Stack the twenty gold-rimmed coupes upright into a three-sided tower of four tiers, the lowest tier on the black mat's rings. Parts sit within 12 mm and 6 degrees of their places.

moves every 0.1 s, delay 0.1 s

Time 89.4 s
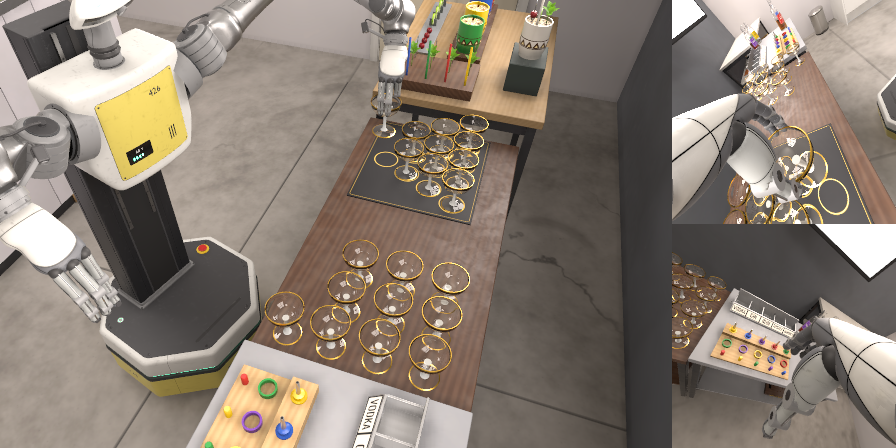C546 R402660374501600500582500443104t509490633i525612635m507613635r489613631e299636391 L534704567500600499512501599079t511497634i526402636m507401636r488454560e468638637

L504549511t499487500
L500547504t499487500
L499535501t499487500
L499522500t499487500
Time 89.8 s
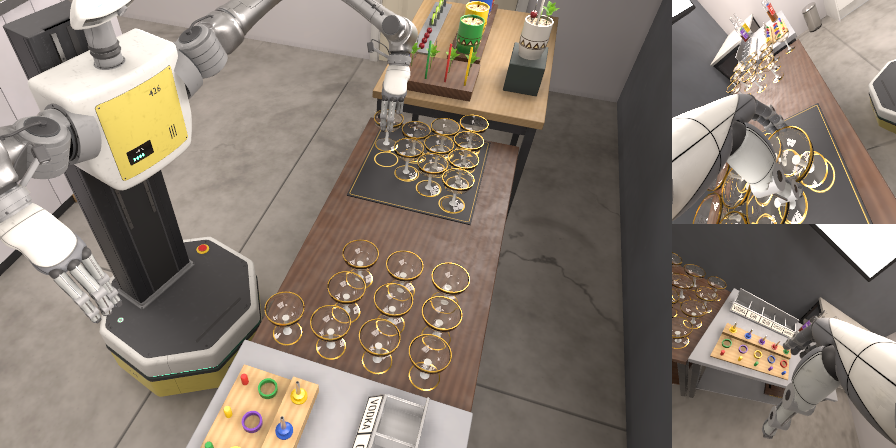C546 R402660374500600500582500443104t509490633i525612635m507613635r489613631e299636391 L536724573500600500514500599079t511497634i526402636m507401636r488454560e473639634

L499509500t499487500
Lt499487500
L499498501t499487500
Lt499487500
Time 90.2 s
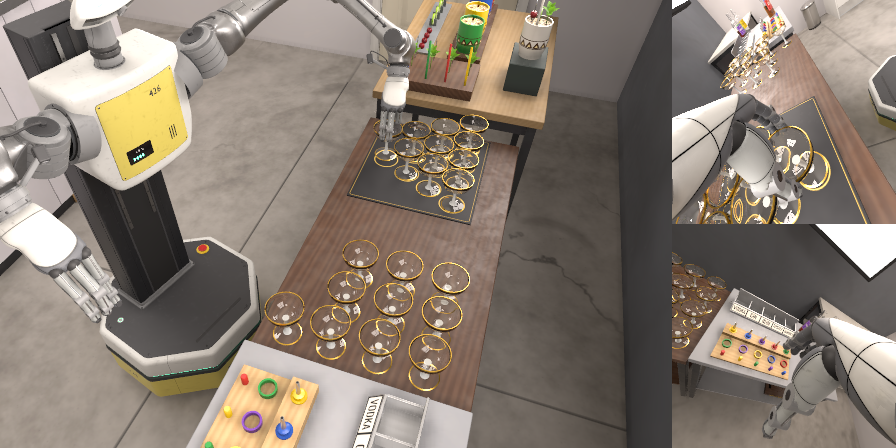C546 R402660374500600500582500443104t509490633i525612635m507613635r489613631e298636391 L536730573500600500514500599079t511497634i526402636m507401636r488454560e475639632

Lt499487500
L499499500t499487500
L498499499t499487500
Lt499487500
L498498499t499487500
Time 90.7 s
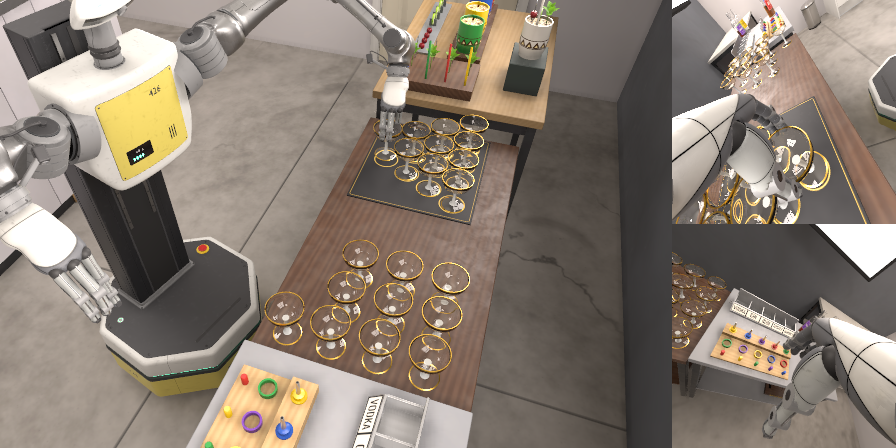C546 R402660374500600500582500443104t509490633i525612635m507613635r489613631e299636391 L536730573500600500514500599079t511497634i526402636m507401636r488454560e475639632

Lt499487500
Lt499487500
Lt498487500
L499501501t498487500
L499506501t498487500
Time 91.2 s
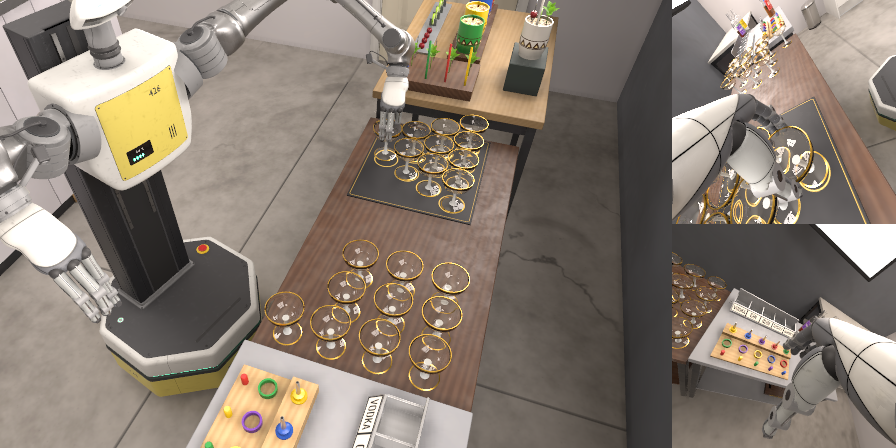C546 R402660374500600500582500443104t509490633i525612635m507613635r489613631e299636391 L536730572500600500514500599079t511497634i526402636m507401636r488454560e475639632

L500509500499500500500t498487500
L500508500t498487500
L499506500t499493500i500503500m500503499
L499504500t500500499i500501500m500501500
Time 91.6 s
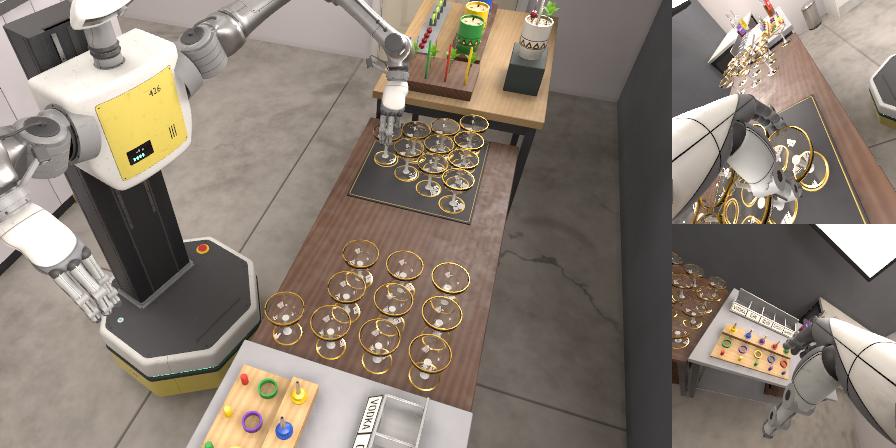C546 R402660374500600500582500443104t509490633i525612635m507613635r489613631e299636391 L536734572500600499514501599079t511497634i526402636m507401636r488454560e476640631

L499502500t500501500i500499500m500499500
hold
Lt500500501i500499500m500499500
Lt500501500i500498500m500498500
Lt499505500i500495500m500495500r500500501
Lt499506500i500494500m500494500r500502505
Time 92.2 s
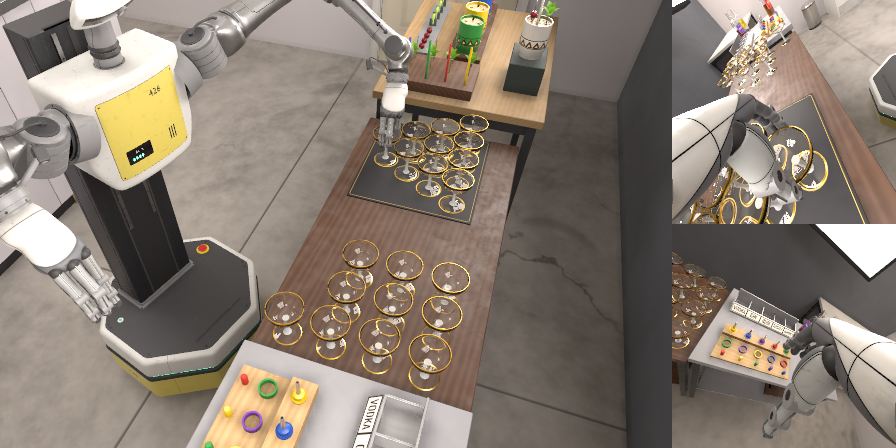C546 R402660374500600500582500443104t509490633i525612635m507613635r489613631e299636391 L536735572500600499514501599083t510499634i526401635m507399635r488454560e477640631

L499493501t499504500i500495500m500496500r501503507
L499484500501500500500t500500501i500498500m500499500r501503507
L498471496t500502500i500497500m500497500r501501506
L497459491500499500500t499504500i500496500m500496500r500500504
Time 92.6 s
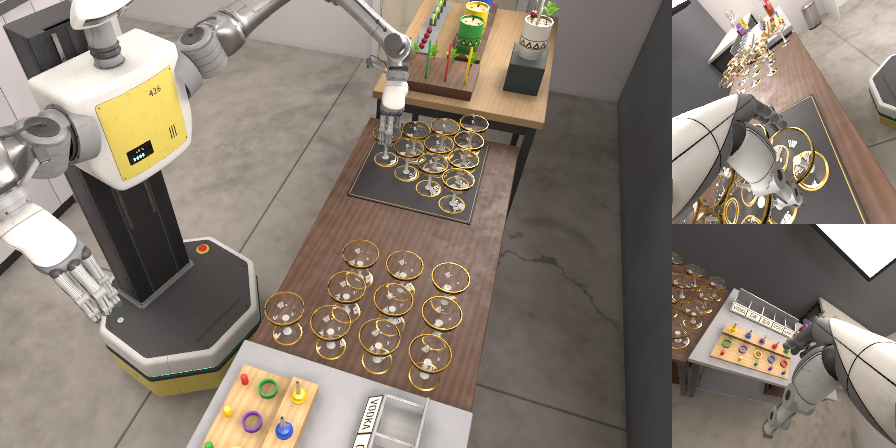C546 R402660374500600500582500443104t509490633i525612635m507613635r489613631e299636391 L536732572500600500514500599094t510504634i526394635m507394636r489457567e476640632

L494458478500497500500
L491464465500495500500
L489475454500493500500r500500501
L489486448500492500500
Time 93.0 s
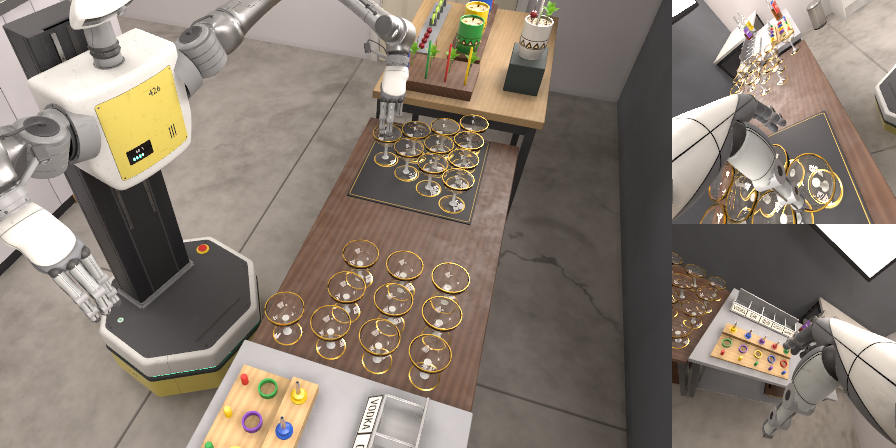C546 R402660374500600500582500443104t509490633i525612635m507613635r489613631e299636391 L534716564500600500510499600102t509508634i526390635m507390636r489457570e472638634

L488496445499492500500e515491481
L487502446499491500500e517489477
L487505446499490500500
L487507446499490500500
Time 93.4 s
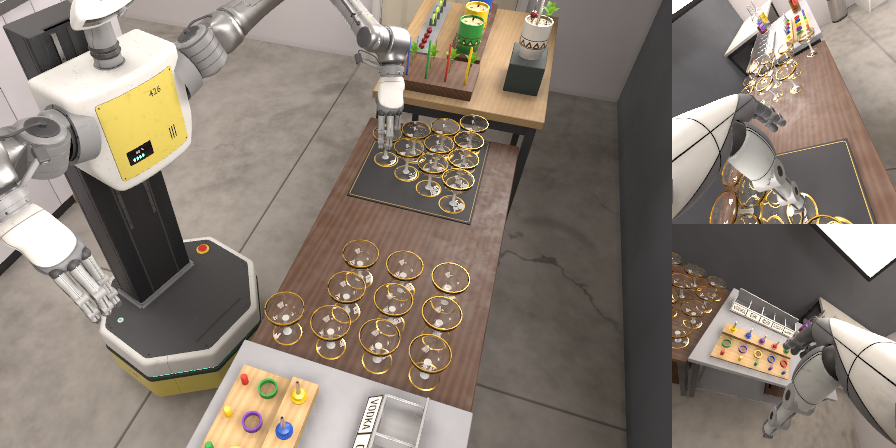C546 R402660374500600500582500443104t509490633i525612635m507613635r489613631e299636391 L530713541500600501498499600102t509508634i526390635m507390636r489457571e477634628

L488509446499490499500
L488509447499490499500
L487509447499490499500e523497462
L487508446499490499500e523502461
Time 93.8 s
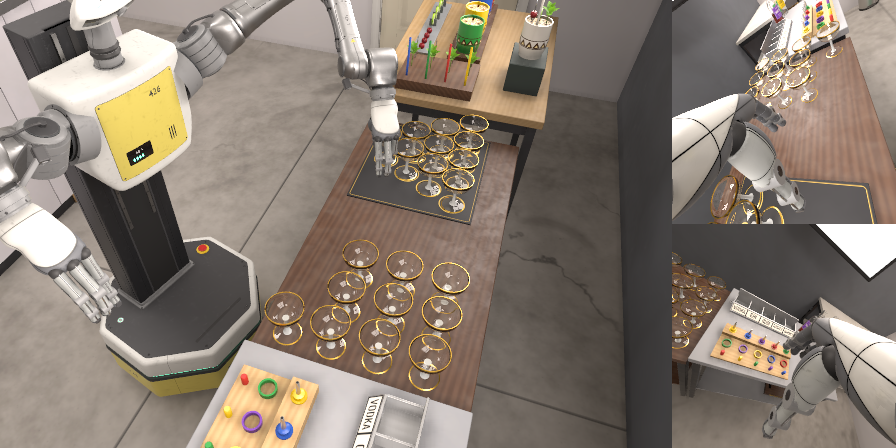C546 R402660374500600500582500443104t509490633i525612635m507613635r489613631e299636391 L526717518500600501483499599102t509508634i526390635m507390636r489457571e486631614

L487509446499490500500
L487509446499490500500
L488509446499490499500
L488509447499490499500
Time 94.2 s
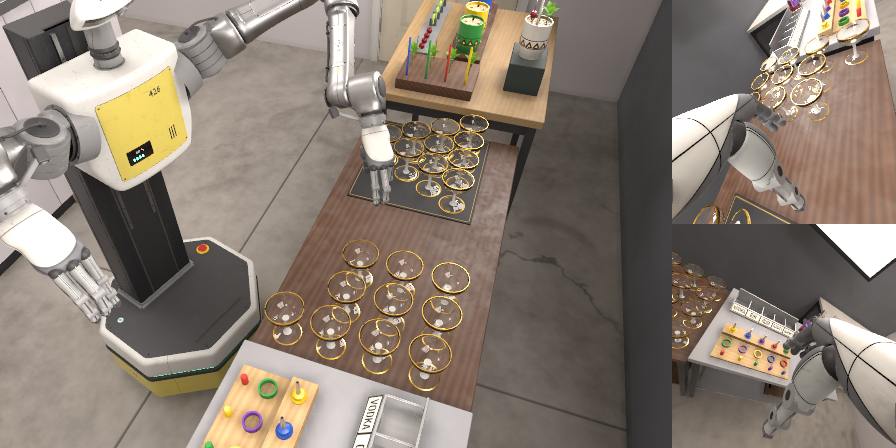C546 R402660374500600500582500443104t509490633i525612635m507613635r489613631e299636391 L520720495499600501469498595102t509508634i526390635m507390636r489457571e496632597

L489510447499490500500
L489510447499491500500e515517448
L489510448499492499500e511515447
L490509452499493499500e507515449
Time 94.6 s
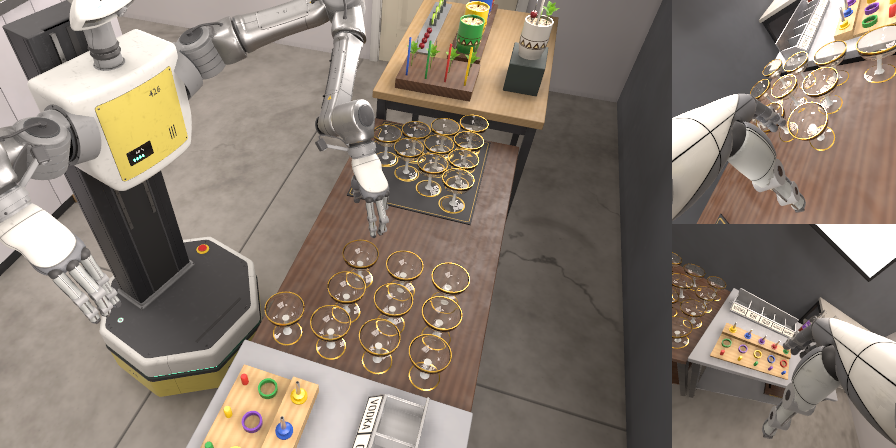C546 R402660374500600500582500443104t509490633i525612635m507613635r489613631e298636391 L516724472499600501456498590102t509508634i526390635m507390636r489457571e503639577

L492509464499494499500e504515460
L496507477
L498504490
L500501498500499500500
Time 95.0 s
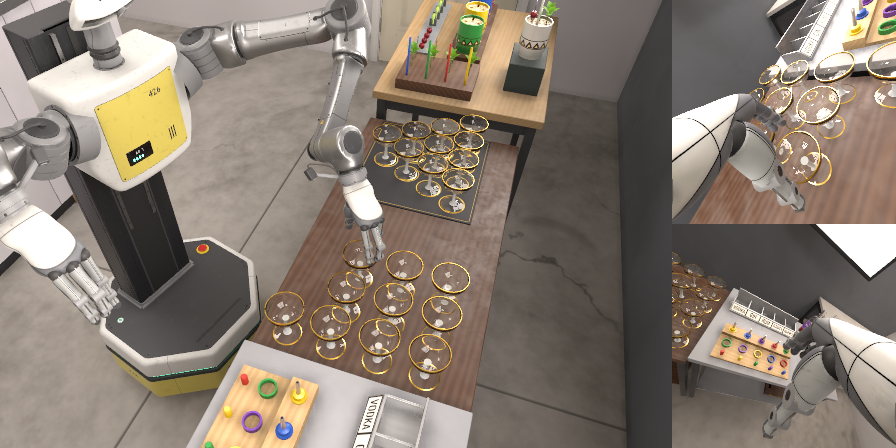C546 R402660374500600500582500443104t509490633i525612635m507613635r489613631e298636391 L512727455500600501449499586102t509508634i526390635m507390636r489457571e505643561

hold
hold
hold
hold
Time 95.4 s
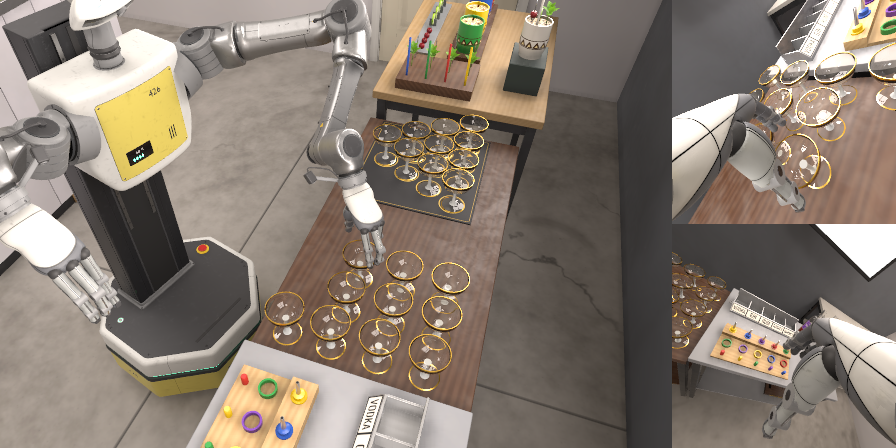C546 R402660374500600500582500443104t509490633i525612635m507613635r489613631e298636391 L512728455499600501448499586102t509508634i526390635m507390636r489457571e505644560

hold
L501499503
hold
hold
hold
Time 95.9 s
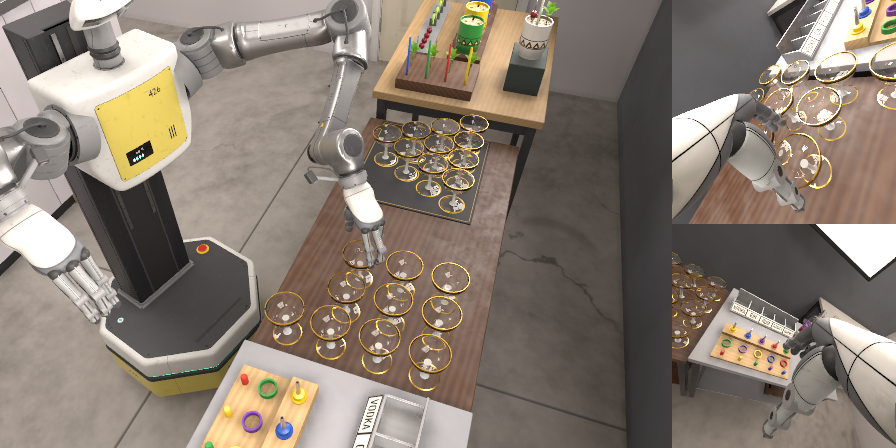C546 R402660374500600500582500443104t509490633i525612635m507613635r489613631e298636391 L513728455500600501448499586102t509508634i526390635m507390636r489457571e505644560

L499506500499500499500
L499513500t500498500i500502500m500501500
L500516501t501495500i500505500m500505500
L500515501t501492500i500508500m500508500
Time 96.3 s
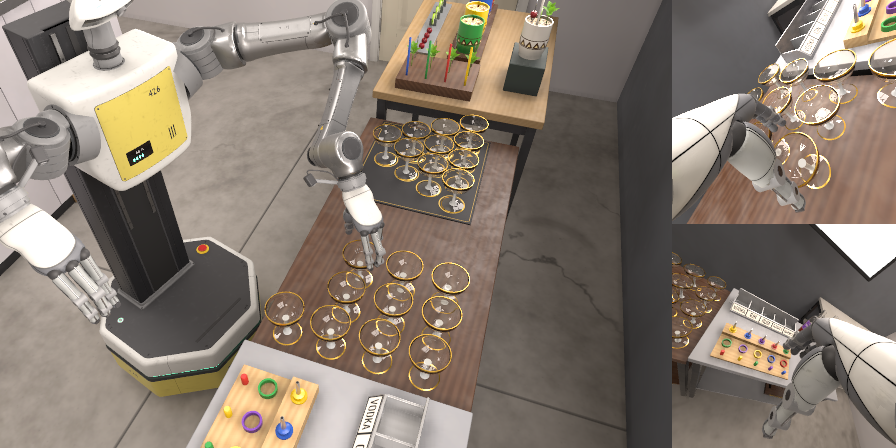C546 R402660374500600500582500443104t509490633i525612635m507613635r489613631e298636391 L512731455500600500448500586101t509508634i526391636m507390636r489457571e506647560

L500511501t502490500i500510500m500510500
L500506501t502490500i500510500m500511500
Lt500498500i499500500m500501500
L499500502t500495501i499500500m500500499r500500499
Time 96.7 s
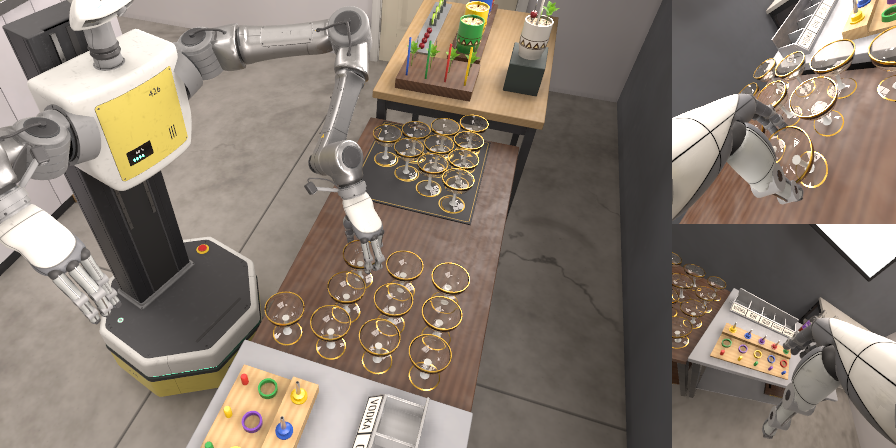C546 R402660374500600500582500443104t509490633i525612635m507613635r489613631e298636391 L513736455500600500448500586081t511498634i526402636m507401635r489457571e507651559

Lt500489501i499502501m500502500r500500497
L500500501t500488501i500505501m500505500
L500499501t500488500i500507500m500508500r500500497
L500493501t500489500r500500497
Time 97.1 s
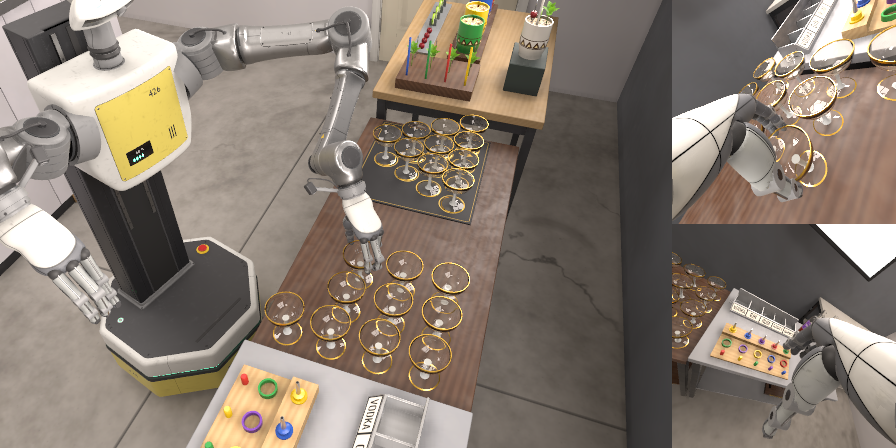C546 R402660374500600500582500443104t509490633i525612635m507613635r489613631e298636391 L513736455500600500448500586080t511496634i525401636m507400635r489457569e507651559

L500484501t500488500r500500497
L501469503t500488500m500506500r500500497e495474502
L503457506t500488500r500499497
L507450512t500488500r500499497
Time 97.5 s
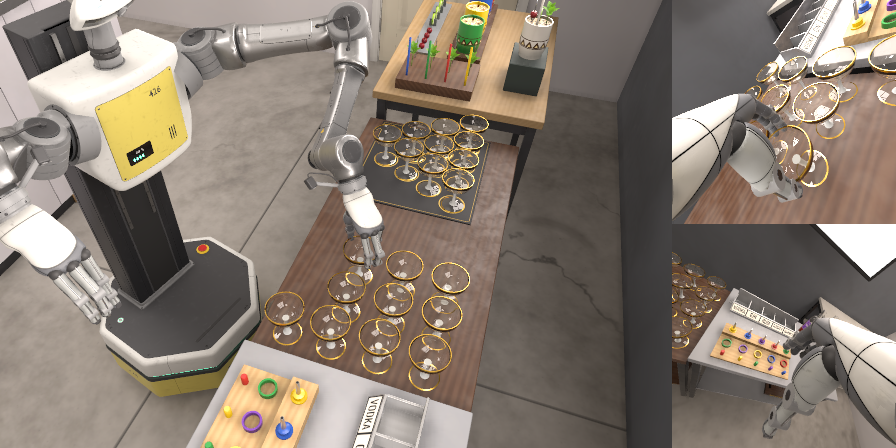C546 R402660374500600500582500443104t509490633i525612635m507613635r489613631e298636392 L513730455500600500448500586079t511496634i526402635m507401635r489457565e506646560

L513452520500499500500t500488501r500499497
L519459530500498500500t500488501
L524468537501497501500t500488501r500499498e490478532
L528477541501497501500t500488500e490484534
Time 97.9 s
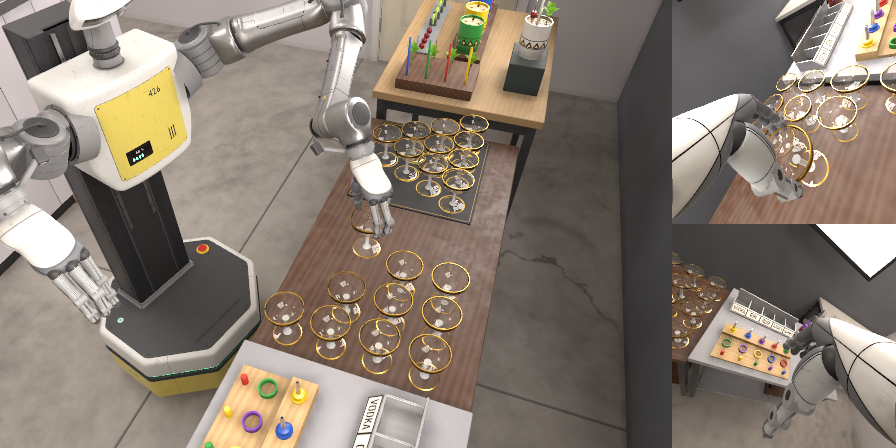C546 R402660374501600500582500443104t509490633i525612635m507613635r489613631e298635392 L518711462501600499447501585079t511496634i526402635m507401635r489455562e502633570

L529484543500496500500t500488500r500498499e491492535
L530491545500496499500t500488500e492498535
L530496547500496500500t500488500e493501533
L530498547501496500500t500488500e492502531
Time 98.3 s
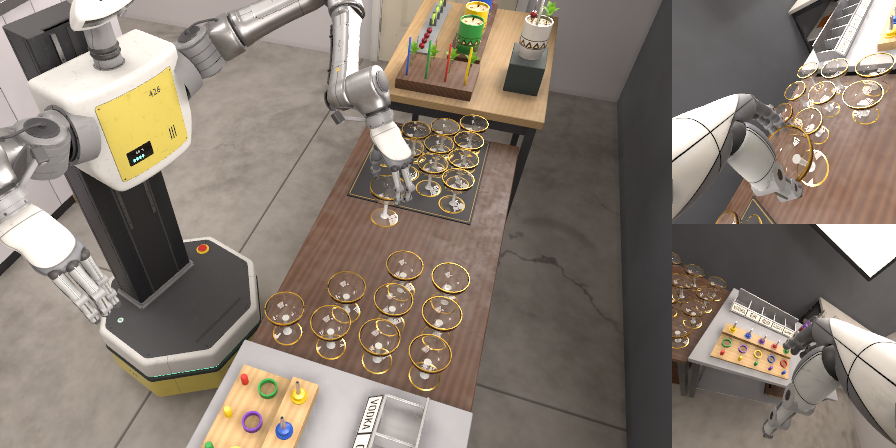C546 R402660374500600500582500443104t509490633i525612635m507613635r489613631e298636391 L530704480500600499443501582079t511496634i526402635m507401635r489454560e498628586

L531499546501496500500t500488500e492503528
L531499546500495500500t500488500e492504526
L530499546500495500500t500488500e492504524
L530499546500495500500t500488500e492504522
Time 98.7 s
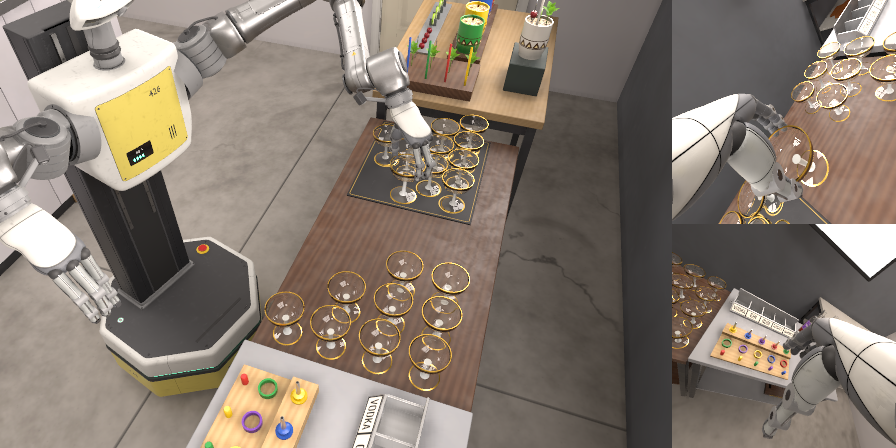C546 R402660374501600500582500443104t509490633i525612635m507613635r489613631e298636391 L543703500500600500438500578079t511496634i526402635m507401635r489453560e494630600

L530499546501496500500t500488500e492504519
L531499546501496499500t500488500e493505517
L530499546500495499500t500488500e493505516
L530499545500495500500t500488501e494504513
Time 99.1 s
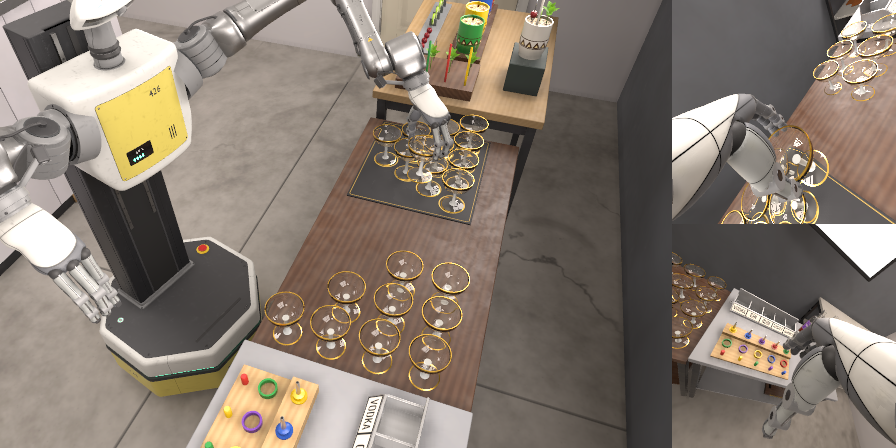C546 R402660374500600500582500443104t509490633i525612635m507613635r489613631e298636391 L556704519500600500433500574079t511496634i526402635m507401635r489453560e490632609

L530498545501495500500t500488501e496505510
L530498545501495499500t500488500e497504508
L530499546500496499500t500488500e498504506
L530498546500496500500t500488500
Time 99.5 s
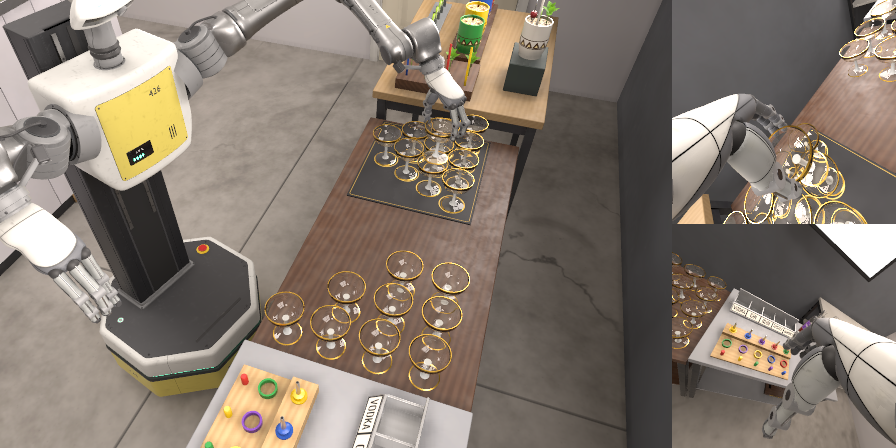C546 R402660374500600500582500443104t509490633i525612635m507613635r489613631e298636391 L569704538500600500428500569079t511496634i526402635m507401635r489453560e487633615

L530499546501496500500t499488500
L530499545501496499500t499488500
L530499545500496499500t499488500
L528499543500496500500t499488500
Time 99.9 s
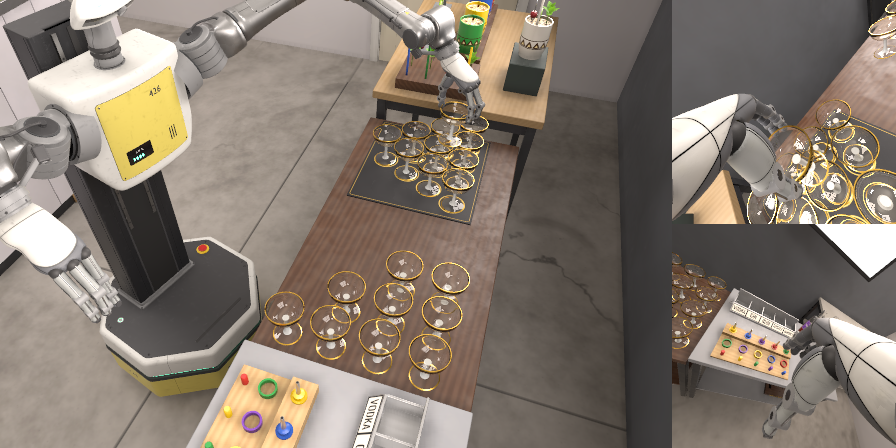C546 R402660374500600500582500443104t509490633i525612635m507613635r489613631e298636391 L582704558500600500424500565079t511496634i526402635m507401635r489453560e487636616

L525500539501497500500t499488500e510506488
L518501528501498499500t499488500
L511501517t499488500
L504500508t499488500
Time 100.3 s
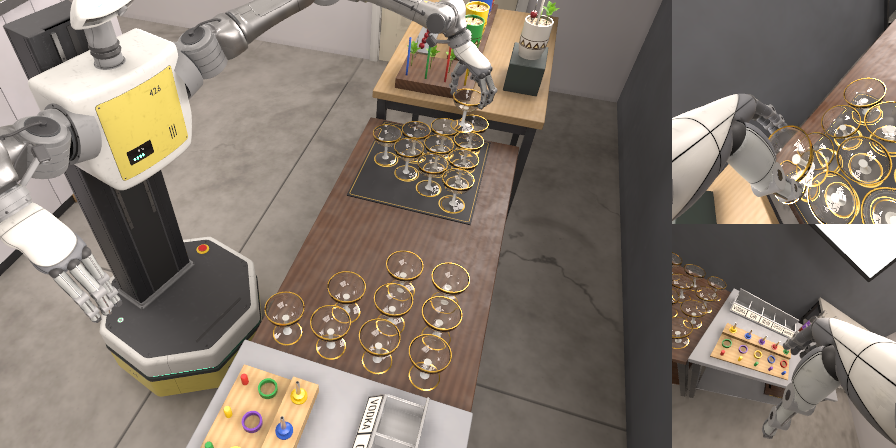C546 R402660374500600500582500443104t509490633i525612635m507613635r489613631e298635391 L592704574500600500422500562079t511496634i526402635m507401635r489453560e490639613

Lt499488500
Lt499488500
Lt499488500
Lt499488500
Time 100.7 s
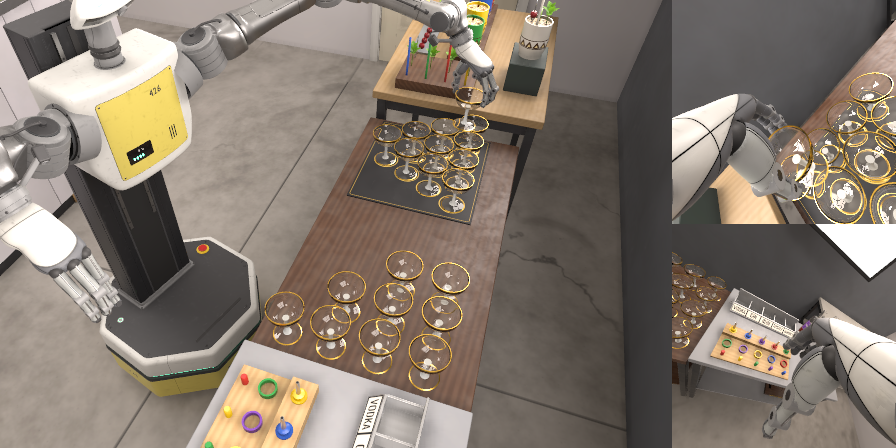C546 R402660374500600500582500443104t509490633i525612635m507613635r489613631e298636391 L594705576500600500421500562079t511496634i526402635m507401635r489453560e491640613

Lt499488500
Lt499488500
L498497499t499488500
Lt499488500
Lt499488500
Lt499488500
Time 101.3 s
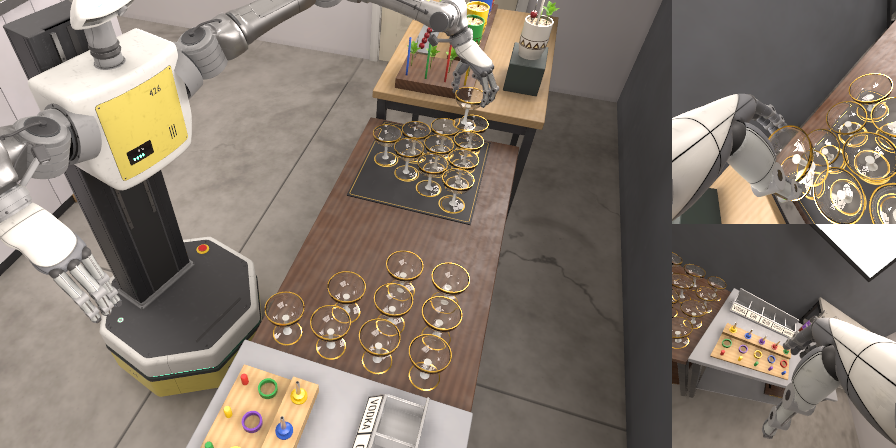C546 R402660374500600500582500443104t509490633i525612635m507613635r489613631e298636391 L594704575500600500421500562079t511496634i526402635m507401635r489453560e491640613

Lt499488500
L498502500t499488500
L498506500502499499500t499488500
L498509500503499498500t499488500
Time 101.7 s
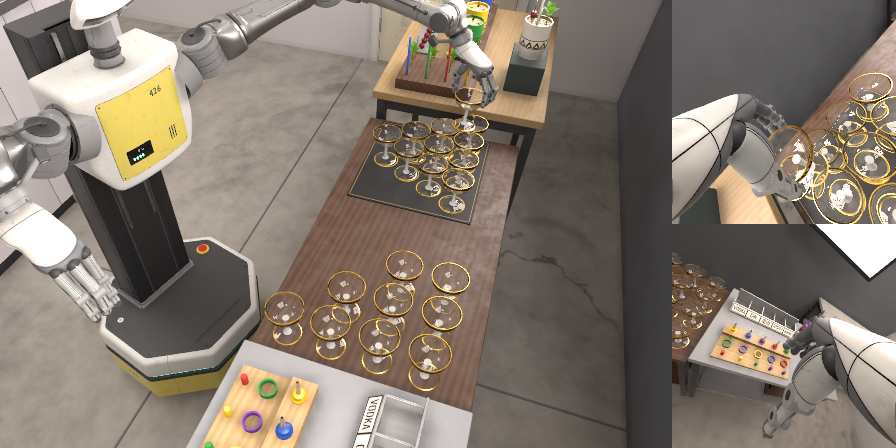C546 R402660374500600500582500443104t509490633i525612635m507613635r489613631e298636391 L593706575500600501421500562079t511496634i526402635m507401635r489453560e491640613

L498509500t499488500
L498508500t500494500i499503500m500503500
L499505500t500501500i500501500m500501500
L499502500i500499500m500499500
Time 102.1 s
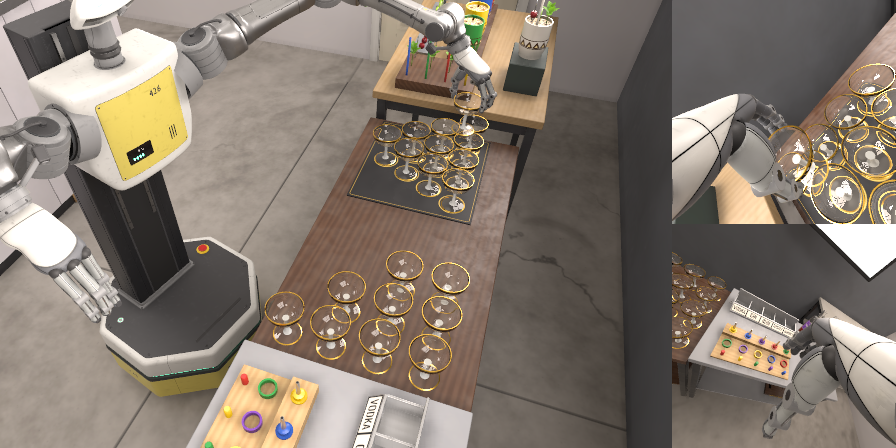C546 R402660374500600500582500443104t509490633i525612635m507613635r489613631e298636391 L593710575502600503421500561080t511497634i526402635m507401635r489453560e491640614

hold
Lt500500501i500498500m500498500
Lt500501500i500498500m500498500
Lt499504500i500495500m500495500
L499498500t499505500i500494500m500495500r500502505
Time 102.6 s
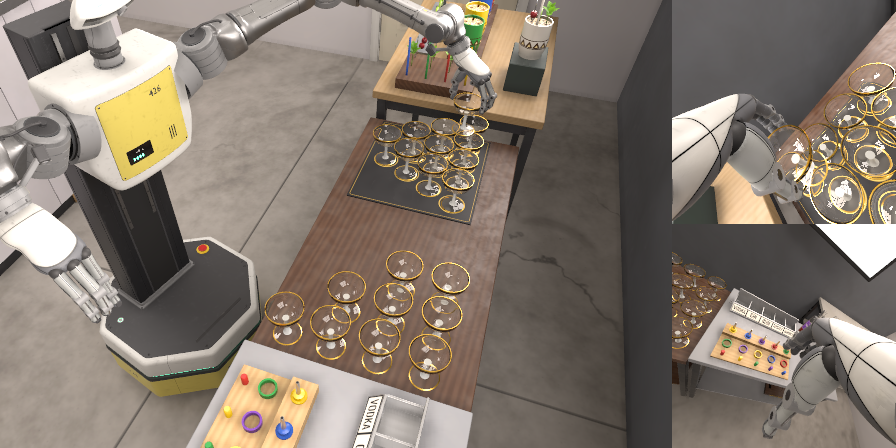C546 R402660374500600500582500443104t509490633i525612635m507613635r489613631e298636391 L593710575502600503421500561083t510499634i526400635m507399635r489453560e491641613

L499492501499500500500t499504500r500503507
L499484500m500499500r500502508
L497476496498501501500t499503500i500497500m500496500r500501506
L494471489498501501500t499504500i500496500
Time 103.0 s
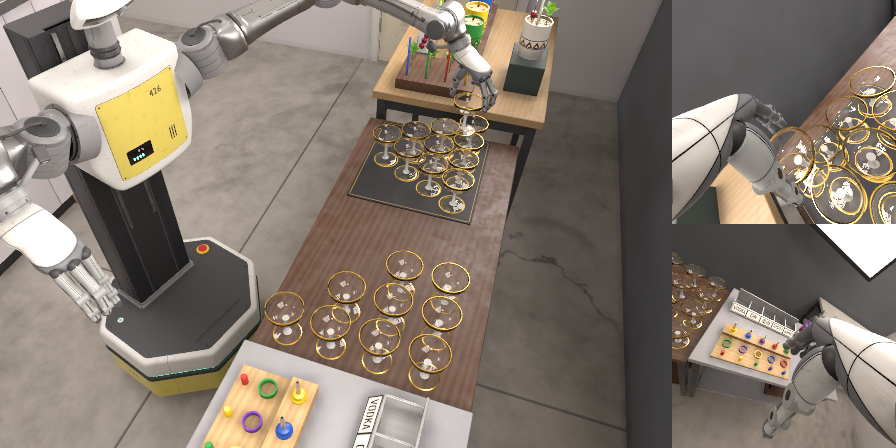C546 R402660374500600500582500443104t509490633i525612635m507613635r489613631e298636391 L593707575502600502421500561093t510504634i526394635m507394635r489456567e490640614

L488476475499502501500r500500502e498489496
L482487462500503501500r500500501e498488495
L479499453500503500500r500500501e500492495
L477507451500503500500e502496494
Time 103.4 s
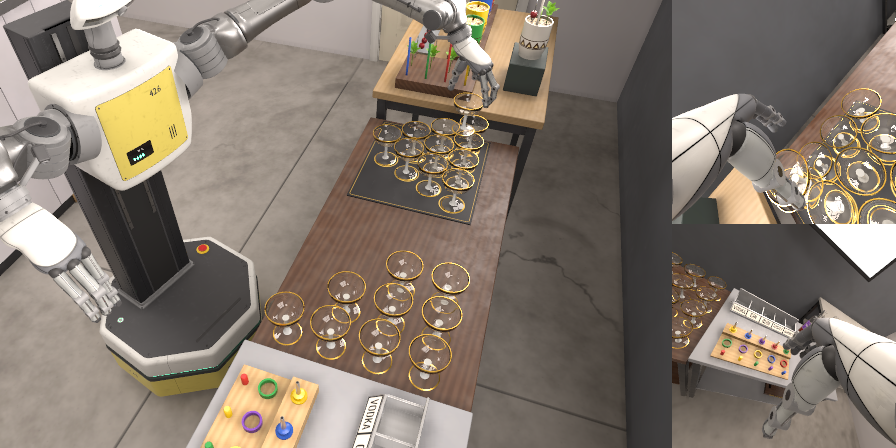C546 R402660374500600500582500443104t509490633i525612635m507613635r489613631e298636391 L589699566500600500423500563101t509507634i526390635m507391635r489456571e489636613

L477510451499504500500e505497490
L477511451499504500500e506496487
L477511451499504500500
L477511450500505500500
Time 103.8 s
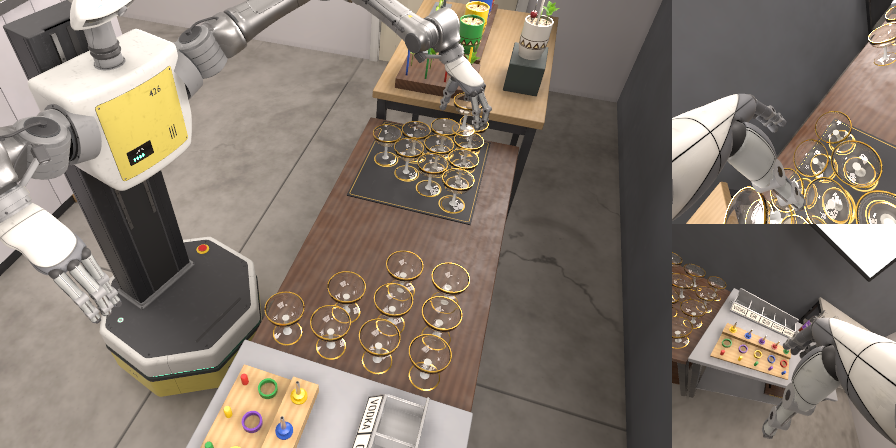C546 R402660374500600500582500443104t509490633i525612635m507613635r489613631e298636391 L580702545500600500426500567101t509507634i526390635m507390635r489456571e490634610

L477512451500505500500
L477512451499505500500e510498477
L477512452499504500500e510497474
L477511451500504500500e511499472
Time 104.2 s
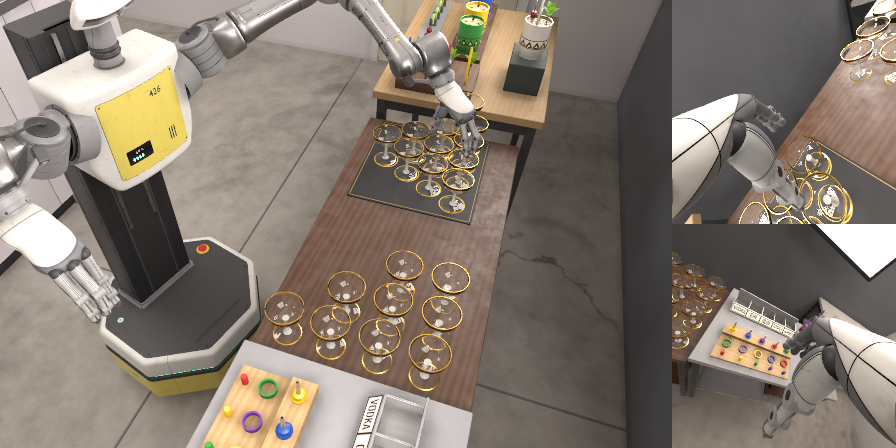C546 R402660374500600500582500443104t509490633i525612635m507613635r489613631e298636391 L571708524501600500431500572101t509507634i526390635m507390635r489456571e494633603

L477511451500505500500e511501471
L477511452499505500500e511502469
L477511452499505500500
L478511452499505500500
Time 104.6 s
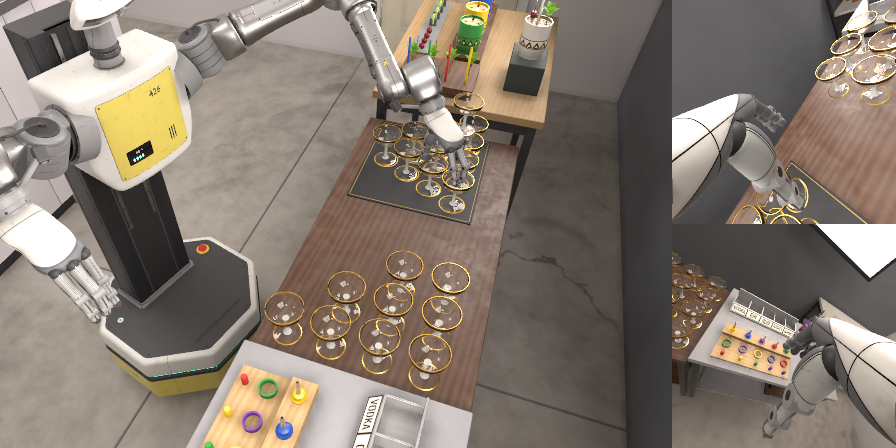C546 R402660374500600500582500443104t509490633i525612635m507613635r489613631e298636391 L562713502500600501436500576101t509507634i526390635m507390635r489456571e498633591

L478511452500504500500
L477511451500504500500e509508462
L477511451499504500500e507507461
L478511452499504500500e506509460
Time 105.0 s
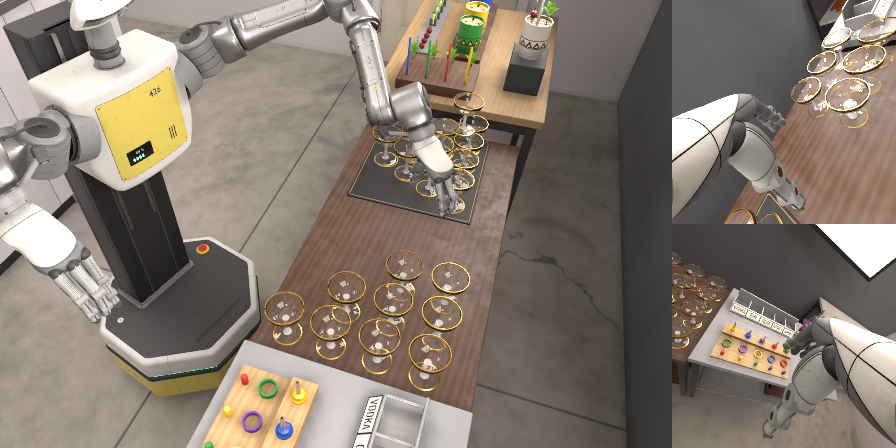C546 R402660374500600500582500443104t509490633i525612635m507613635r489613631e298636391 L553718481500600501441499580101t509507634i526390635m507390635r489456571e502635577

L478512453499504500500e504510459
L478512453499504499500
L478511454499504499500
L480510457499503500500
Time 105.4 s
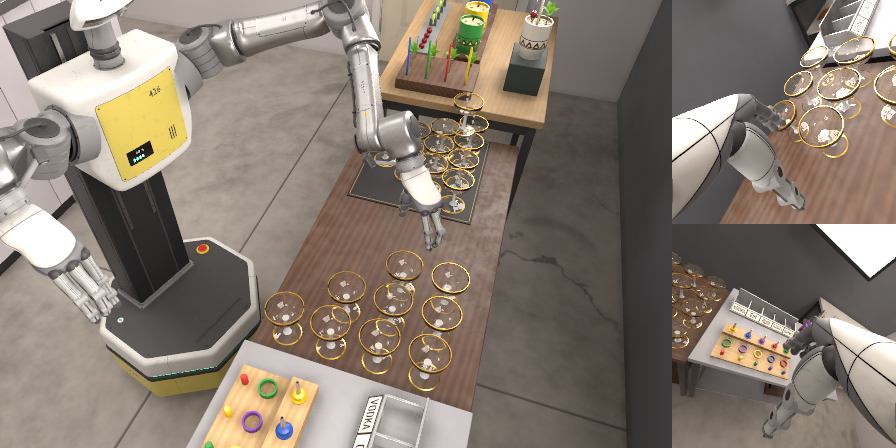C546 R402660374500600500582500443104t509490633i525612635m507613635r489613631e298636391 L544723460500600500445500584101t509507634i526390635m507390635r489456571e504639560

L485509469
L491508482500501500500
L497504493
hold
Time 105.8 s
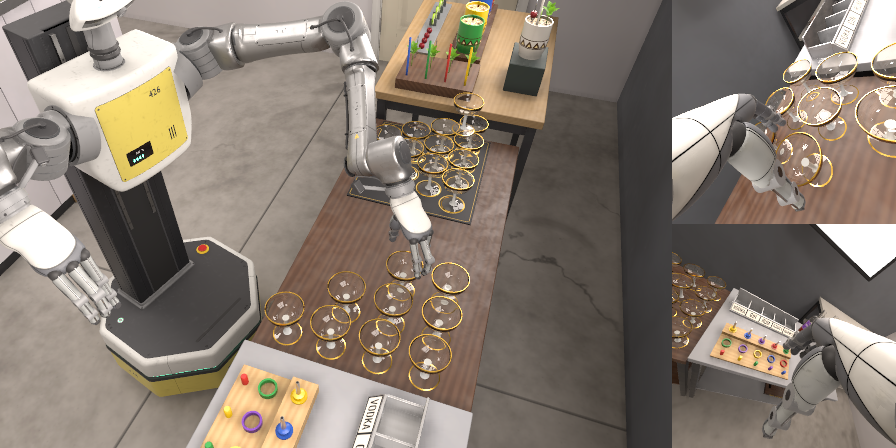C546 R402660374500600500582500443104t509490633i525612635m507613635r489613631e298636391 L538728446500600501448500585101t509507634i526390635m507390635r489456571e504643548

hold
hold
hold
hold
L500499502
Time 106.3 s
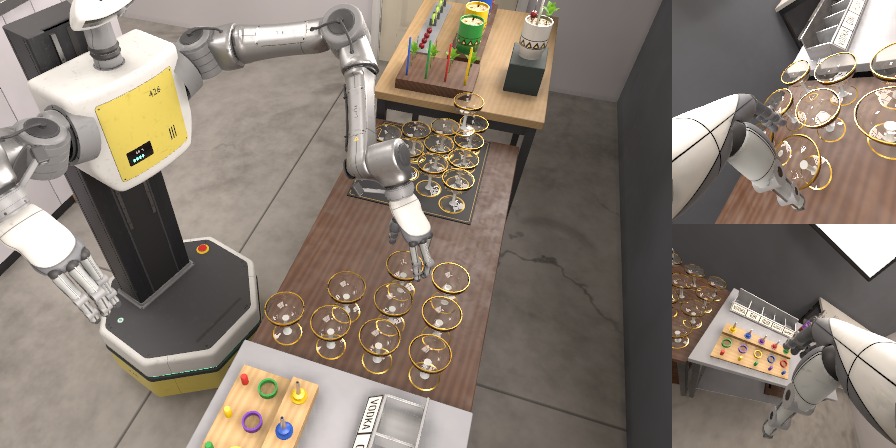C546 R402660374500600500582500443104t509490633i525612635m507613635r489613631e298636391 L538728445500600500448500586101t509507634i526390635m507390635r489456571e504644548

L500499503
hold
hold
hold
L499506501e500503496
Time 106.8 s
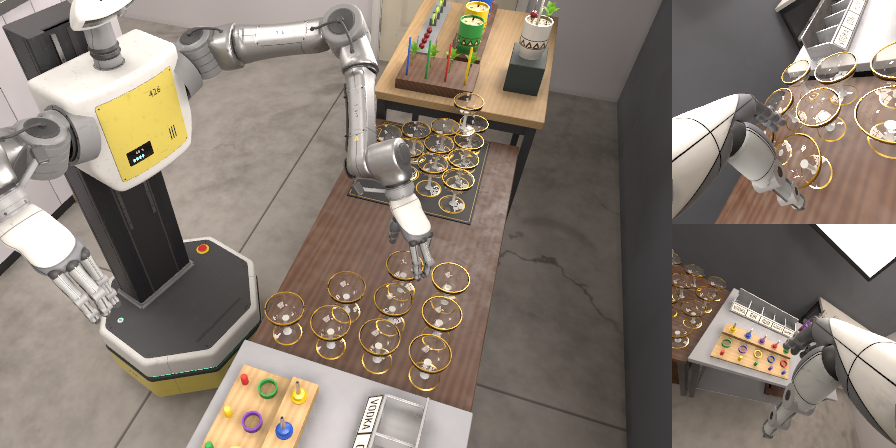C546 R402660374500600500582500443104t509490633i525612635m507613635r489613631e298636391 L538728446500600500448500586101t509507634i526390635m507390635r489456571e504644548

L499512501499500500500t500498500i500502500m500501500e501508496
L500516502t501495500i500506500m500505500
L501515502t501492500i500509500m500508500
L500510501t502491500i500510500m500511500
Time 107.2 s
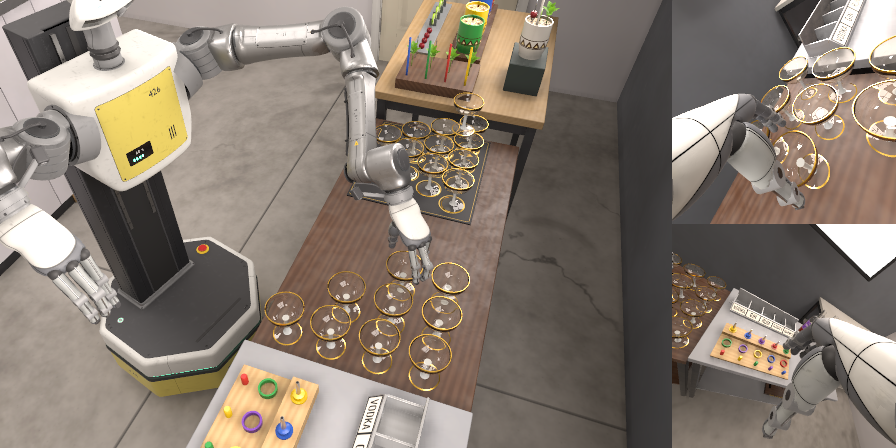C546 R402660374500600500582500443104t509490633i525612635m507613635r489613631e298636391 L538732446500600500448500586097t509505634i526393635m507392635r489456571e505646548

L499506501t502490500i500510500m500511500
Lt500498500i500501500m500501500
Lt500494501i500501501m500501500r500500498
L500500502t500488501i499502501m500502500r500500497
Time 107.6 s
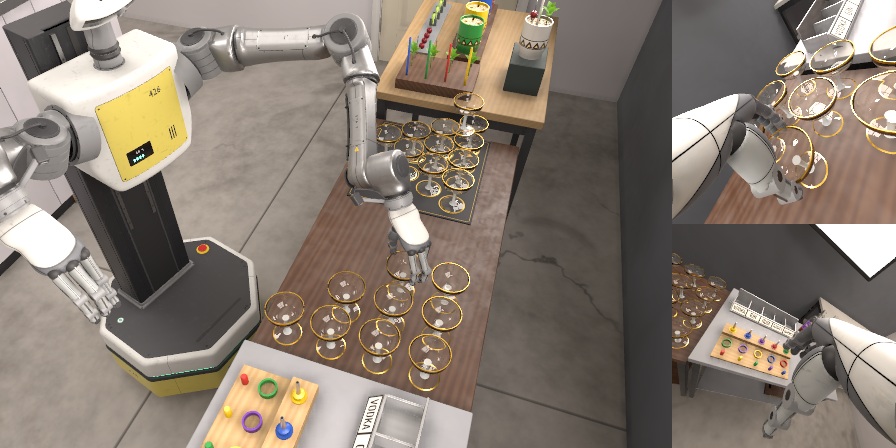C546 R402660374501600500582500443104t509490633i525612635m507613635r489613631e298636391 L538736446500600500448500586082t511499634i526401635m507401635r489456571e505649547

Lt500488501i499505501m500504500r500500497
L500499502t500488500i499507500m500506500r500500497
L500493502t500489500m500507500r500500497
L500485504t500489500r500500497
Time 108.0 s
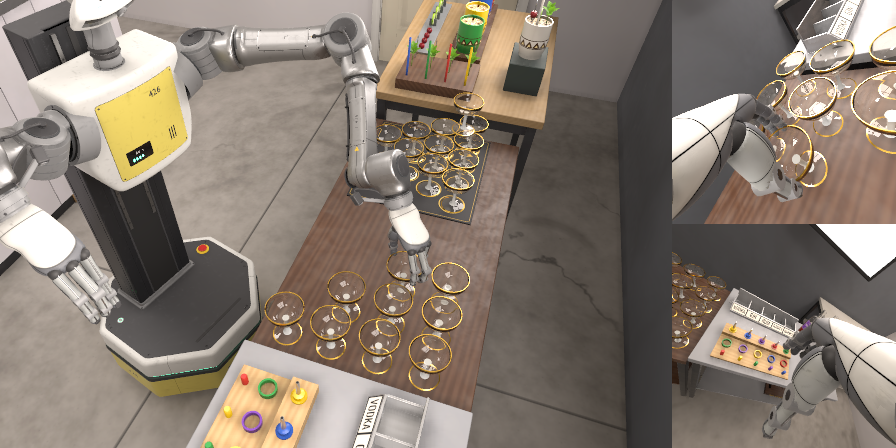C546 R402660374500600500582500443104t509490633i525612635m507613635r489613631e298636391 L538736446500600500448500586079t511496634i526401636m507400635r489456567e505649547

L500471511t500488500r500500497
L500462521t500488500r500499497e496471517
L501459532t500488500r500499497
L502464541t500488500r500499497
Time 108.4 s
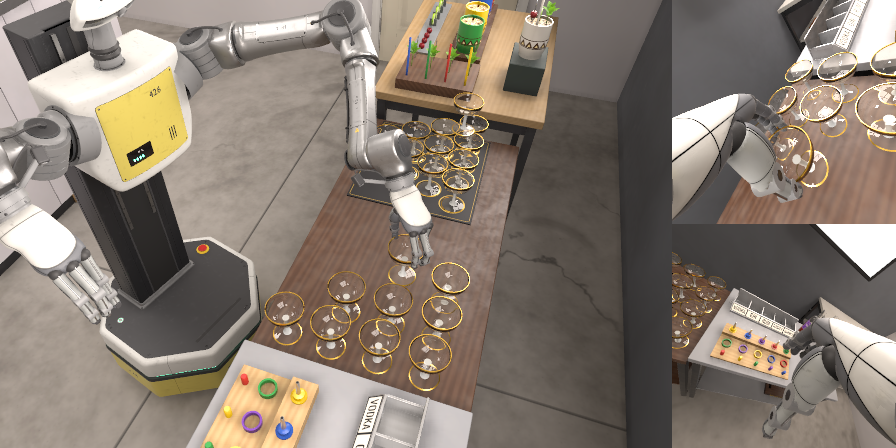C546 R402660374500600500582500443104t509490633i525612635m507613635r489613631e298636392 L538723451501600499448501586079t511497634i526402636m507401636r489456563e504641553

L504471548t499488500i500506500r500499498
L505476551501501501500t499488500
L506481553t499488500r500498499e492486543
L507484554t499488500e490488543
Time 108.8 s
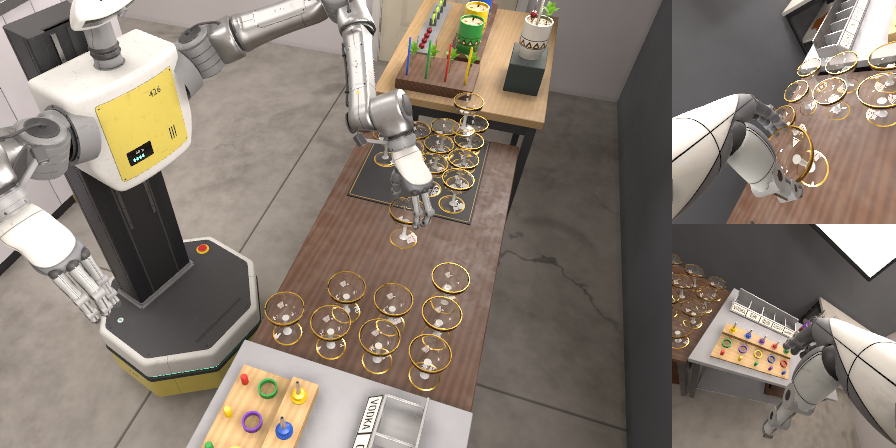C546 R402660374500600500582500443104t509490633i525612635m507613635r489613631e298636391 L540712471500600499449501586079t511497634i526402635m507401636r489455561e502632571

L508488555t499488500e489493544
L509489555t499488500e488496543
L511492556t499488500e487498541
L512493555t499488500e486500539
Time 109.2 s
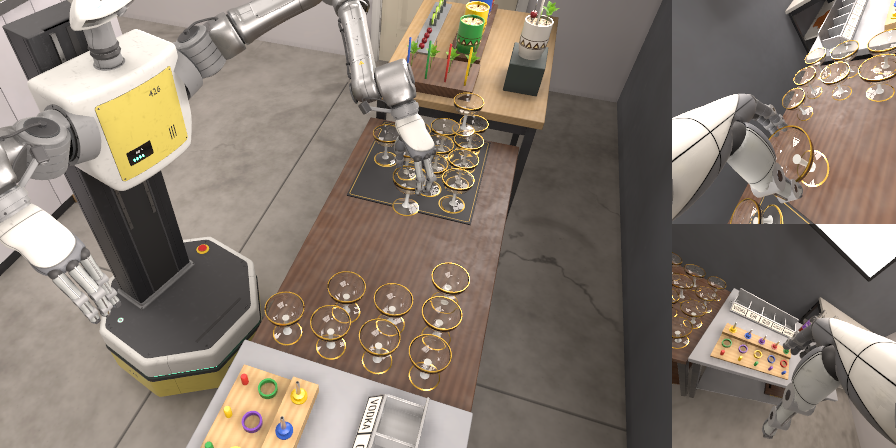C546 R402660374501600500582500443104t509490633i525612635m507613635r489613631e298636391 L543707494500600499449501586079t511497634i526402635m507401636r489453560e497629591

L513494555t499488500e486503536
L513495554t499488500e485505535
L514495554t499488500e486506531
L516495553t499488500e486506528
